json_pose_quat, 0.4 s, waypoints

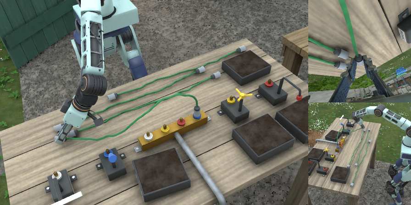R 593 -371 51, -22 -56 -80, 87 -48 10, 23. Base. Camera 1409 -306 900, -66 25 -71, 43 90 -9
{"arm": {"position": [0.593, -0.371, 0.051], "rotation": [0.199, 0.824, 0.470, -0.246], "gripper": 0.023}, "base": [0.000, 0.000, 0.000]}

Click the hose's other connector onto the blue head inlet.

{"arm": {"position": [0.630, -0.339, 0.078], "rotation": [0.155, 0.914, 0.369, -0.068], "gripper": 0.001}}
